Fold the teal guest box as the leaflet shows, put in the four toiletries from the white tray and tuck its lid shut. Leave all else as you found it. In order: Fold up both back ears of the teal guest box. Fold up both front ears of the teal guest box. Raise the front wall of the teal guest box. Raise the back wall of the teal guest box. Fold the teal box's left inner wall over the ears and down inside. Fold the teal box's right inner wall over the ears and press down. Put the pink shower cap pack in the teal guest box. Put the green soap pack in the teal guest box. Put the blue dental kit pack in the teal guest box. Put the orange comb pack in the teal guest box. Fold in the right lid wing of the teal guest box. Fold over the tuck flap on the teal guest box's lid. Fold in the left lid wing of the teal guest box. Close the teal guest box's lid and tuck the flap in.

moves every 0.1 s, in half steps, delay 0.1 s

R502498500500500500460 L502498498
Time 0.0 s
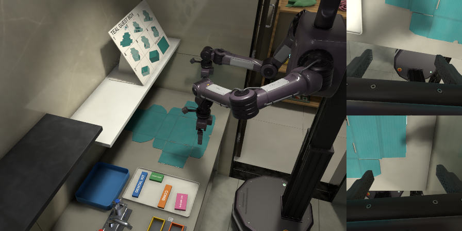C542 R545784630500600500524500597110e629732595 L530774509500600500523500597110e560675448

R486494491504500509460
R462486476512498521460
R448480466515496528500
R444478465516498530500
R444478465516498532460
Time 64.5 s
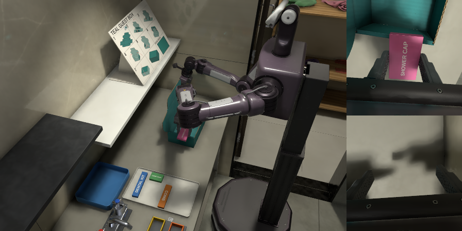C542 R506802641474596507536503593110e600760594 L509797539493600502594507467051e512700469

L519500600500504498500
L518506596498506498500
L515526575498504498500
L510556541499502496500
L504580511499500494500
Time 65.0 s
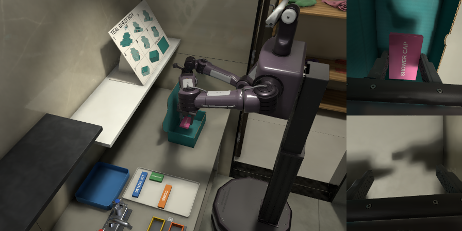C542 R507802642474596507536503593110e600760594 L513803562497600501593503464051e515705493

L500586498499500494500
L501576496
L501560496500500500500
L503538497500500500500
L502514498
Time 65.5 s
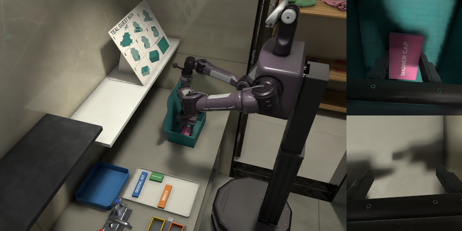C542 R507802641474596507536503593110e600760594 L513822562500600500593500464051e519716498

hold
hold
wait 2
L501498496
hold
L501498496
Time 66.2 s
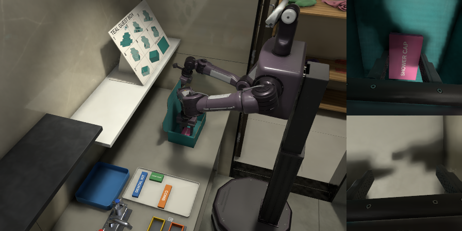C542 R507802641474596507536503593110e600760594 L513823562500600500593500464051e519716498

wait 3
L500500498500500500531
hold
L503498497
hold
hold
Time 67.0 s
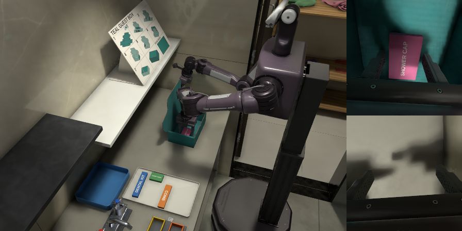C542 R507802641474596507536503593110e600760594 L513823561500600500593500464079e519716498

hold
L500474498e494482501
L500430498501500504500e483456486
L501400496503500507500
L500394492503500507500
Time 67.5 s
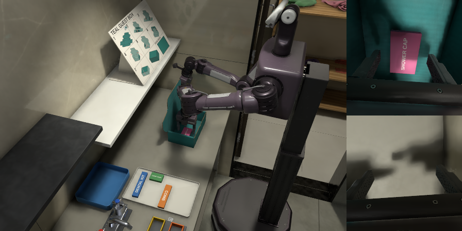C542 R507802641474596507536503593110e600760594 L513813562498600501593502464082e516708494

L490416469503500505500
L473456433501498504500
L462486408
L460498399502498502500e495488411
L460500399e501486410
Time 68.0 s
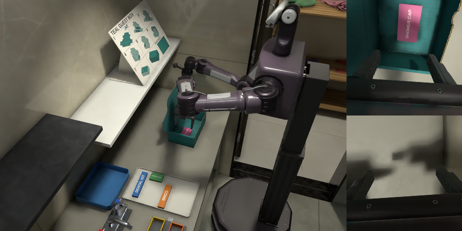C542 R507802641474596507536503593110e599760594 L507798546494600502593507465082e512701474

L460500401502498502500e507486409
L457504403e512488415
L457510403
L452512408498498498500
L450518409497498495500
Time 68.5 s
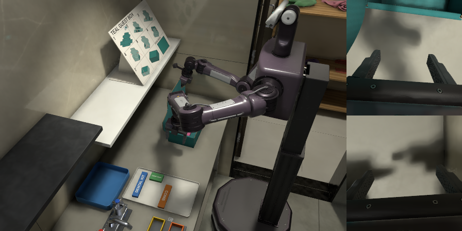C542 R507802641474596507536503593110e599760594 L495800519492600503594508466082e516698451

L449522411497498495500
L449522411497498495500
L449520411497498493500e508498483
L451520412497498493500
L454528419499498496500
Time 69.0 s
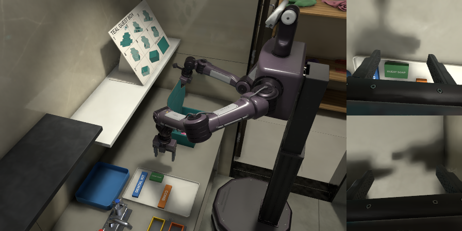C542 R506802641474596507536503593110e599760594 L480806494498600501595502468082e520698442

L465542427498498498500
L476536448
L492516478
L501502496
hold
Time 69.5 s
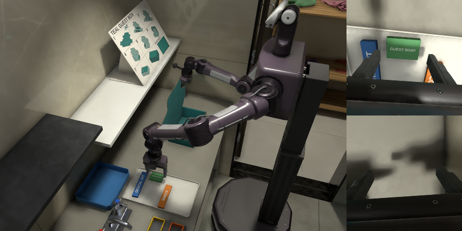C542 R506802641474596507536503593110e600760594 L472814480500600500595500469082e520701442

hold
hold
hold
L503498505
hold
hold
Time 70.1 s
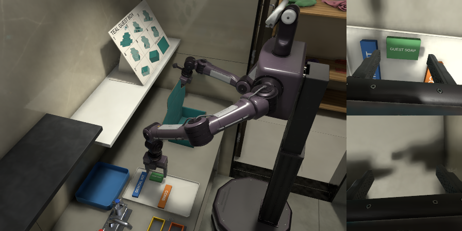C542 R506802641474596507536503593110e599760594 L473814481500600500595500469082e520702442

hold
L505516503500498500500
L505536503
L503540503
L502532502
